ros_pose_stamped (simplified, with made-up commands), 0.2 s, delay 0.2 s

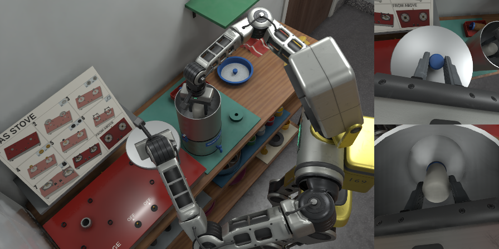R 467 -137 231, 0 0 -100, 100 -4 0, 49. L 557 93 358, 44 -51 -75, -76 -65 0, 29. Base. Camera 226 563 1276, 21 -50 -84, -96 -26 -9
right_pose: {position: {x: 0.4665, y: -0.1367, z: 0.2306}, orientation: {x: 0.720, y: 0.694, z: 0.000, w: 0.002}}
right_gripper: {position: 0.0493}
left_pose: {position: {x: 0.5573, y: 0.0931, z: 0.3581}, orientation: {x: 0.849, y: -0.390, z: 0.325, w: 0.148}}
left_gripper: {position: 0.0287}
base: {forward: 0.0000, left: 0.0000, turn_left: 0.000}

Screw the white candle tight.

right_pose: {position: {x: 0.4665, y: -0.1367, z: 0.2307}, orientation: {x: 0.951, y: 0.310, z: 0.000, w: 0.002}}
right_gripper: {position: 0.0391}
left_pose: {position: {x: 0.5571, y: 0.0931, z: 0.3586}, orientation: {x: 0.848, y: -0.391, z: 0.325, w: 0.148}}
left_gripper: {position: 0.0187}
